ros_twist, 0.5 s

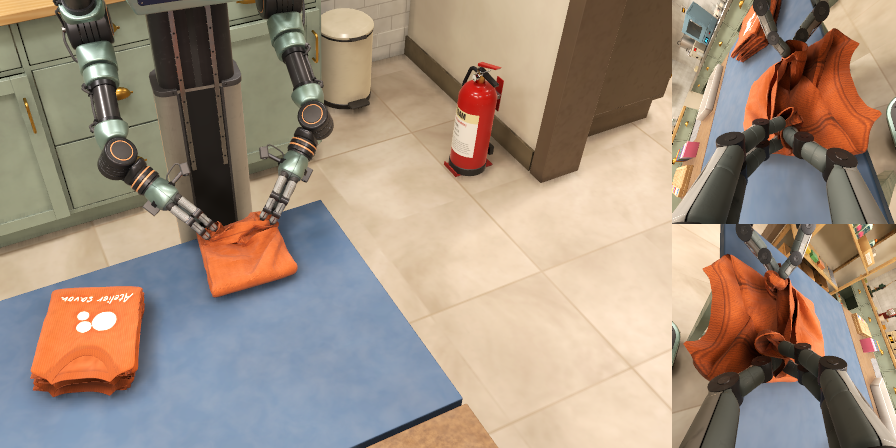R 308 -70 53, 57 62 -54, 69 0 72, 0, tips 0 -10 145, 12 2 147, -12 4 146. L 305 66 54, 56 -63 -54, -69 0 -72, 0, tips 0 7 145, 12 -6 148, -12 -6 147. Base. Camera 1493 -191 1162, -69 24 -68, 32 95 1

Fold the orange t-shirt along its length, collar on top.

right_twist: {linear: {x: 0.003, y: 0.001, z: 0.000}, angular: {x: 0.00, y: 0.00, z: 0.00}}
right_gripper: {position: 0.000}
right_thumb: {thumb_x: 0.000, thumb_y: 0.000, thumb_z: 0.000}
right_index: {index_x: 0.000, index_y: 0.000, index_z: 0.000}
right_middle: {middle_x: 0.000, middle_y: 0.000, middle_z: 0.000}
left_twist: {linear: {x: 0.003, y: -0.001, z: 0.000}, angular: {x: 0.00, y: 0.00, z: 0.00}}
left_gripper: {position: 0.000}
left_thumb: {thumb_x: 0.000, thumb_y: 0.000, thumb_z: 0.000}
left_index: {index_x: 0.000, index_y: 0.000, index_z: 0.000}
left_middle: {middle_x: 0.000, middle_y: 0.000, middle_z: 0.000}
cmd_vel: {linear: {x: 0.000, y: 0.000}, angular: {z: 0.000}}
